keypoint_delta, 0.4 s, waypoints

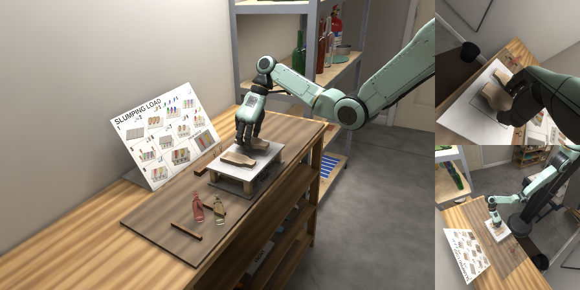R 67 558 985, -11 99 10, -59 1 -81, 49, tips 20 22 149, 30 89 150, 8 89 150, -13 52 67. Base. Camera 697, -5 50 86, 100 10 0

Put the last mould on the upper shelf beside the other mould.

R501501501491500488508500512t501520496i499490498m500490498r500500500 B500500500
